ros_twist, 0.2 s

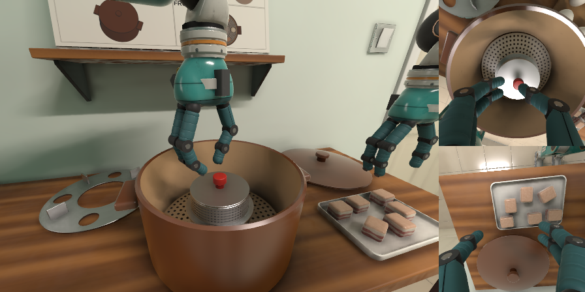R 417 -448 109, -1 0 -100, 3 100 0, 93, tips 0 -58 146, 12 53 147, -12 53 147. L 450 -69 149, -2 -1 -100, 45 -89 0, 23, tips 0 19 145, 12 -20 146, -12 -22 146. Base. Head -14 22. Camera 198 -23 275, 90 -23 -37, -24 -97 0

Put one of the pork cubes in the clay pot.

right_twist: {linear: {x: 0.046, y: -0.049, z: -0.079}, angular: {x: 0.01, y: 0.00, z: 0.37}}
right_gripper: {position: 0.077}
right_thumb: {thumb_x: 0.000, thumb_y: 0.025, thumb_z: 0.000}
right_index: {index_x: 0.000, index_y: -0.035, index_z: -0.001}
right_middle: {middle_x: 0.000, middle_y: -0.035, middle_z: -0.001}
left_twist: {linear: {x: -0.028, y: 0.244, z: 0.092}, angular: {x: 0.04, y: -0.03, z: 0.22}}
left_gripper: {position: 0.039}
left_thumb: {thumb_x: 0.000, thumb_y: 0.015, thumb_z: -0.001}
left_index: {index_x: 0.000, index_y: -0.010, index_z: -0.001}
left_middle: {middle_x: 0.000, middle_y: -0.008, middle_z: -0.001}
cmd_vel: {linear: {x: 0.000, y: 0.000}, angular: {z: 0.00}}
head: {pan: 0.00, tilt: 0.00}
